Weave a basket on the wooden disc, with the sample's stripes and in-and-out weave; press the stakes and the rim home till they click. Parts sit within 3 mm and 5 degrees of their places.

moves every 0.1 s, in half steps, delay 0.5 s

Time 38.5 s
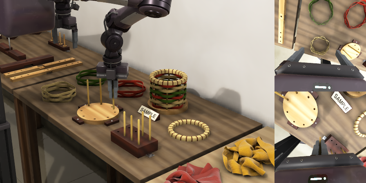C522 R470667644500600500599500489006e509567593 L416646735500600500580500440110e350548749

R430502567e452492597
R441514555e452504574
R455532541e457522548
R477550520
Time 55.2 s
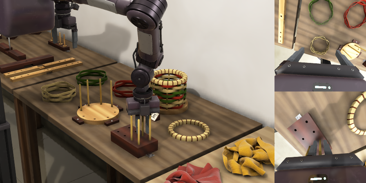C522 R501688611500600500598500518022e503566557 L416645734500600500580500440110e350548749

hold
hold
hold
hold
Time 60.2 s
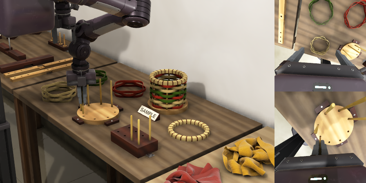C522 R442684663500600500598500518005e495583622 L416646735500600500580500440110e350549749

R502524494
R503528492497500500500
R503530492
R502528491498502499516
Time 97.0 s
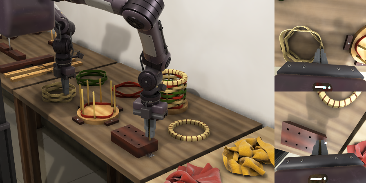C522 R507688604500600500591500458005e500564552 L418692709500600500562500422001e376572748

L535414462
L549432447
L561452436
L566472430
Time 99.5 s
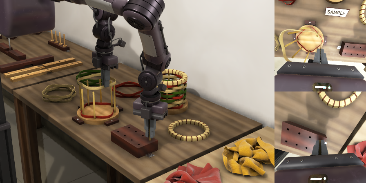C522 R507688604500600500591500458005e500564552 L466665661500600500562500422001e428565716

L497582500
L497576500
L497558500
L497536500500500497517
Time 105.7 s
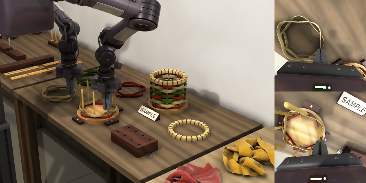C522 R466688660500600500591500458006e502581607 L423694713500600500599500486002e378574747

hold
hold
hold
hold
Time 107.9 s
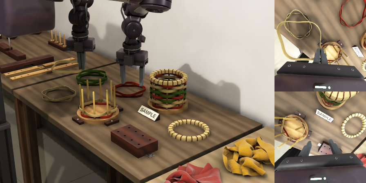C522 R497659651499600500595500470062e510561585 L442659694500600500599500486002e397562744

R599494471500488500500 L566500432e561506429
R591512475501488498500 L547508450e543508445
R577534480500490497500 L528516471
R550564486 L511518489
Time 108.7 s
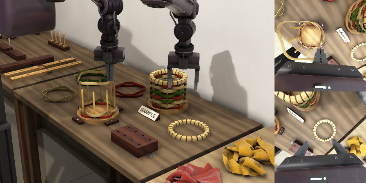C522 R542660639499600500599501488084e510557580 L471661665500600500599500486002e428563718

R496544499
R496520499
hold
hold
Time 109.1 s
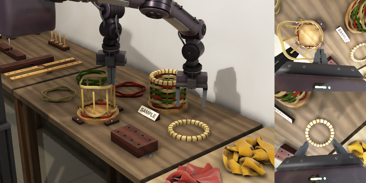C522 R546681638500600500599500488084e509568589 L472664665500600500599500486002e428564717

hold
L497498500500498500500
R496498499
L494504501500502500500
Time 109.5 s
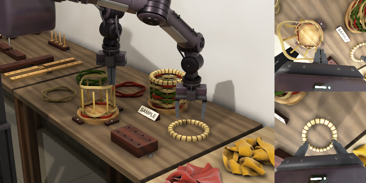C522 R546687638500600500599500488084e508571591 L472664665500600500599500486002e428564717

L490510500500506500500
L490516500500506500500
L493520502
L496534502
L497556500
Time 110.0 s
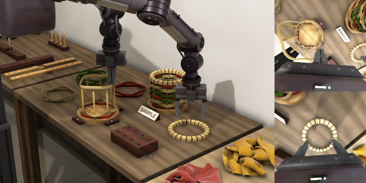C522 R546687638500600500599500488084e508571591 L471664665500600500599500486002e428565716

L498572499
L499574502
L497562500
L497542500
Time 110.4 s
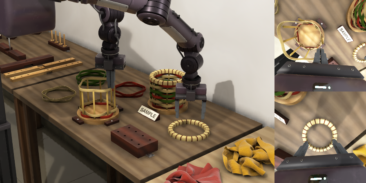C522 R545687638500600500599500488084e508571591 L470670665500600500599500483002e428567716

L497522500500500497516
L497508500
L497502500500500500500
hold
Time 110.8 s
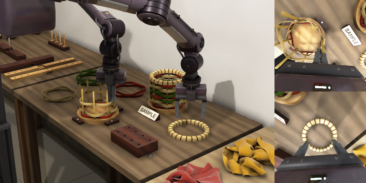C522 R546687638500600500599500488084e508571591 L471685665499600500599501483002e428576711

hold
hold
hold
hold
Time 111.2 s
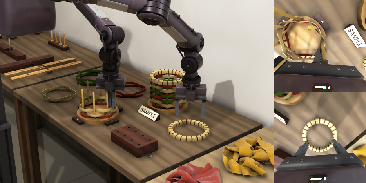C522 R545687638500600500599500488084e508571591 L471689665500600500599500483002e427578710

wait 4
L493498502
hold
hold
hold
L497476500
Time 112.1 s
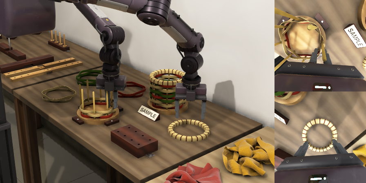C522 R545687638500600500599500488084e508571591 L471689665500600500599500483018e427578710

L497448500
L499422502
L496408502e501448524
L494410508e501442524
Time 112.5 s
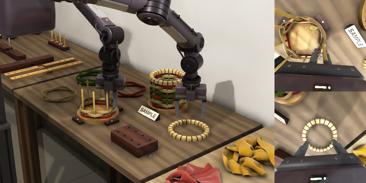C522 R545687638500600500599500488084e508571591 L470689666500600500599500483018e427578711

L492424519e495454526
L490456545
L486488573
L482506593
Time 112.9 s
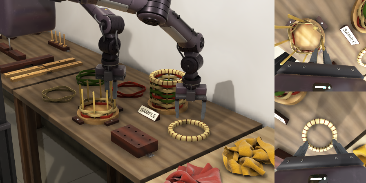C522 R545687638500600500599500488084e508571591 L470673666501600500599499483018e427570716

L481514602
L481516602500498500500
L479516601
L480514599e458490533
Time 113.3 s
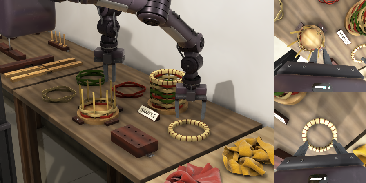C522 R546687638500600500599500488084e508572591 L469663675500600500599500483018e423562724

L482514600
L482516603
L479518604500498500500
L479516601
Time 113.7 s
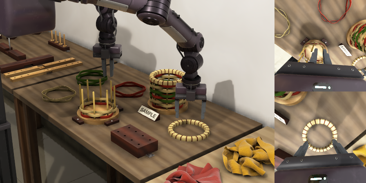C522 R545687638500600500599500488084e508571591 L465666698500600500599500484018e411561735

L480514599
L483514599
L481514602501498498500e491500505
L480516599
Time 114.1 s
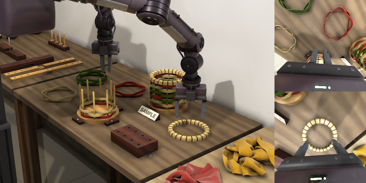C522 R545687638500600500599500488084e508571591 L461670721500600500599500484018e402560741

L483518596
L483536576
L489548553
L494546523
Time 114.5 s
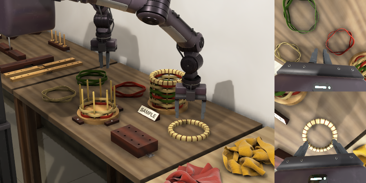C522 R545687638500600500599500488084e508571591 L457674743500600500599500485018e397560744

L498536506
L498518499
hold
L497498498500498500500
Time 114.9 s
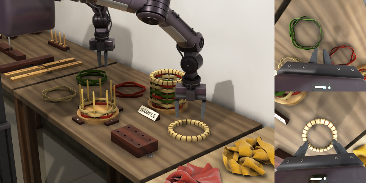C522 R545687638500600500599500488084e508571591 L455682761500600500599500485018e397565743

hold
L497502498
L498512499
L500524500
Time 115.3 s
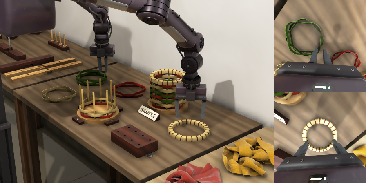C522 R545687638500600500599500488084e508571591 L455687762500600500599500485018e399569741

L498526499
L498524499500502500500
L498520499
L497518498
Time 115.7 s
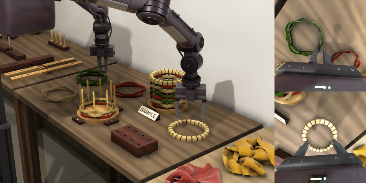C522 R545687638500600500599500488084e508571591 L455688762500600500599500486018e400570741

hold
hold
L496498499501500498482
hold
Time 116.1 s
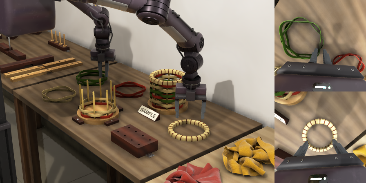C522 R545687638500600500599500488084e508571591 L455694762500600500599500485018e403575737

hold
L498498499
hold
hold
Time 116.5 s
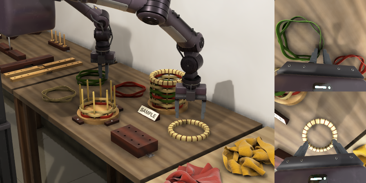C522 R545687638500600500599500488084e508571591 L455695762500600500599500485018e403575737

hold
hold
hold
hold
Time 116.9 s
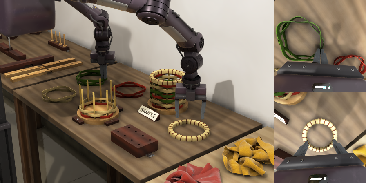C522 R545687638500600500599500488084e508571591 L455695762501600500599499485002e403576737

hold
L495498496
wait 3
L498476499500498500500
L497452498500494500500
L497424495500488500500
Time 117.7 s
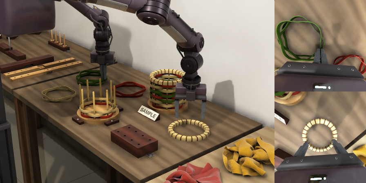C522 R545687638500600500599500488084e508571591 L455695762501600500599500485002e402575737

L497408490499482502500
L502402478499478502500
L504408460500478500500
L510422439500480500500
L514440422499478502500
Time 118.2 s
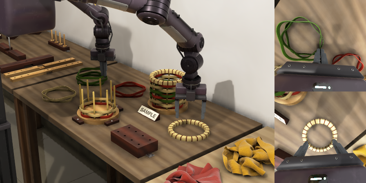C522 R545687638500600500599500488084e508571591 L455688761500600501599500489002e398569742

L517460411499478502500
L519476405500478500500
L518490400500478500500e531506486
L518496400500480500500e543510481
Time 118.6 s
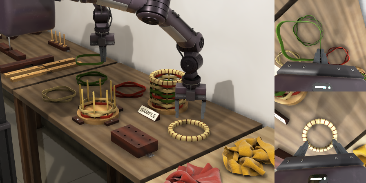C522 R545687638500600500599500488084e508571591 L456668755501600501600499505002e392558746

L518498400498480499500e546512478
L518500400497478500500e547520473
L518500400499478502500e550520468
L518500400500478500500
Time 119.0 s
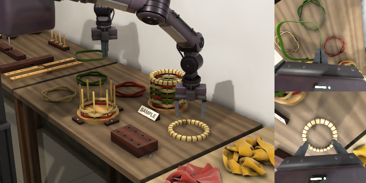C522 R545687638500600500599500488084e508571591 L460660735500600501598500522002e395558745

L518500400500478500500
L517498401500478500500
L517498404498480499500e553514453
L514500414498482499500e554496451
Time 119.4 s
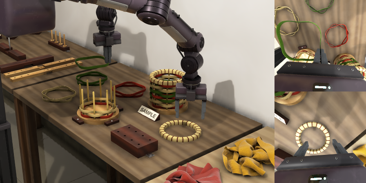C522 R545687638500600500599500488084e508571591 L465660713500600500593500537002e405561740

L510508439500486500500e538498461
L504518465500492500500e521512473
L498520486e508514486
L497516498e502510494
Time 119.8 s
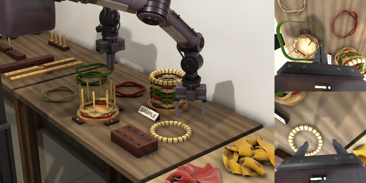C522 R545687638500600500599500488084e508571591 L470660691500600500585500552002e416565730

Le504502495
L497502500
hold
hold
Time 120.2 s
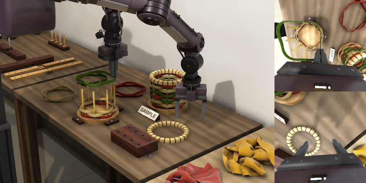C522 R546687638500600500599500488084e508571591 L472663678500600500580500560002e422566724

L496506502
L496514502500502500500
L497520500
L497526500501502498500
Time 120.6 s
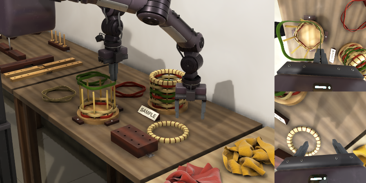C522 R545687638500600500599500488084e508571591 L472665679500600500580500560002e422566724

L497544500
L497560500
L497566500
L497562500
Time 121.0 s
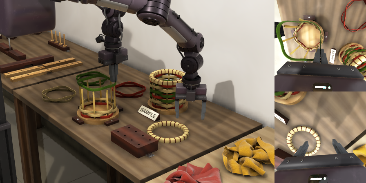C522 R545687638500600500599500488084e508571591 L472667679500600500581500559002e422568723

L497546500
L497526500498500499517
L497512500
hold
